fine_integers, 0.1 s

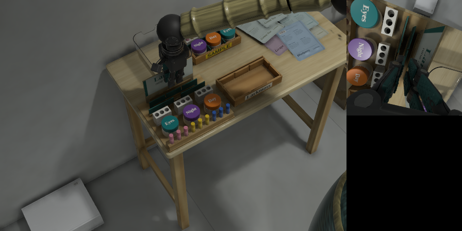R 779 235 115, 9 2 -100, 98 17 9, 12. Camera -190 521 1324, 56 -16 -81, -35 -93 -6
77947,23478,11482,19785,23623,1099,1150

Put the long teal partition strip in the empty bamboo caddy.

78235,23555,8357,19773,23623,1128,1150
